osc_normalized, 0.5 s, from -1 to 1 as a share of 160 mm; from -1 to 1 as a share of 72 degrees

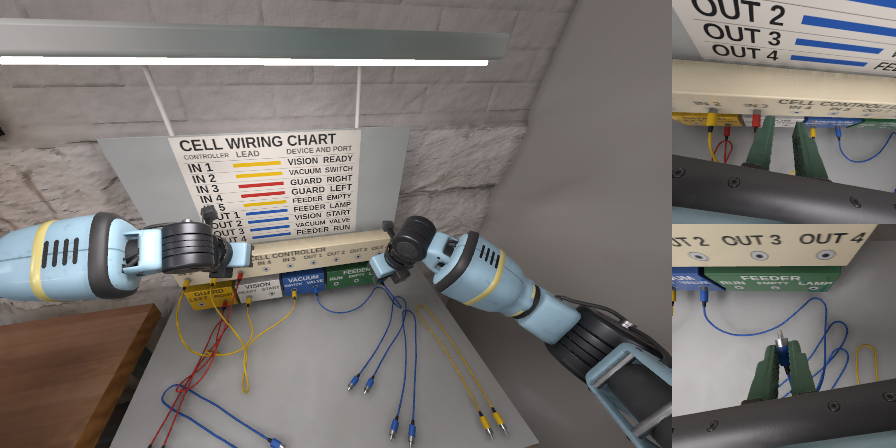R 520 -121 172, 34 17 -93, 43 -90 -1, 13. L 506 233 255, 67 0 -75, 1 -100 1, 21. Base. Head 0 34. Camera 97 0 642, 83 0 -56, 0 -100 0

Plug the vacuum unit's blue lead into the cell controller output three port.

[0.278, 0.265, -0.008, 0.001, 0.004, -0.183, 1.00, 0.000, 0.000, 0.000, 0.000, 0.000, 0.000, 0.61, 0.000, 0.000, 0.000, 0.000, 0.000]
